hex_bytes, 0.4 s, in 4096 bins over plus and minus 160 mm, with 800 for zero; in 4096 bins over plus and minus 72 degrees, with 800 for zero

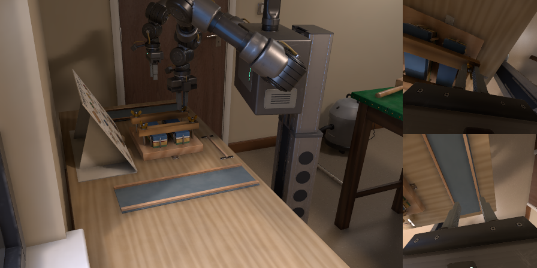R -212 498 1713, 0 100 -1, -34 1 94, 44. L -67 543 1436, 0 100 0, 87 0 50, 15. Base. Camera 661, 1 42 91, 100 -2 0

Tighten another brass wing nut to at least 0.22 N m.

80080080080080080099E8008008008007FF86DFF9800800800
